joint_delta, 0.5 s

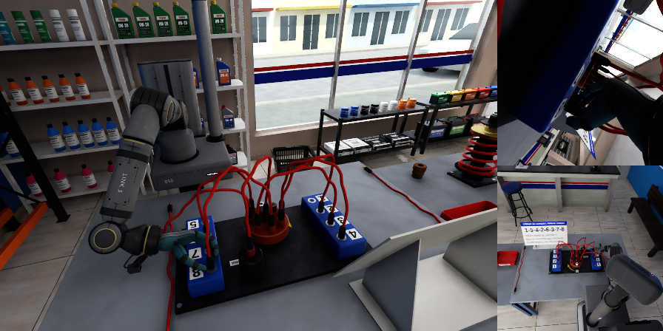R joints 1 62 -21 81 -94 -93 -40, 549 58 85, 66 64 -40, -70 71 -1, 28, tips 12 19 105, 17 60 105, 4 59 105. Torso joints 570. Base. Camera 936 81 531, -86 19 -48, 24 97 -5

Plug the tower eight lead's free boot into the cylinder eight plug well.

R500500500500500500500481t501510500i500490500m500490500 B500500500
